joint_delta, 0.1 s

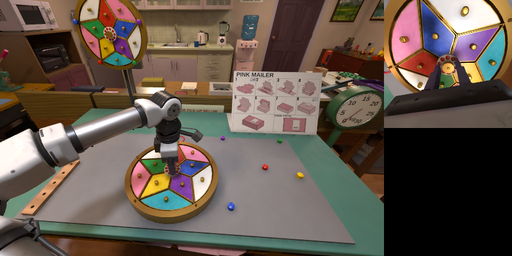R joints -80 110 77 121 66 90 -144, 616 99 933, 0 0 -100, -98 -18 0, 35. Torso joints 532. Base. Head 4 35. Camera 258 6 1341, 82 6 -57, 7 -100 0

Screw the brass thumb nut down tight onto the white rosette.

R501499500500501500505496
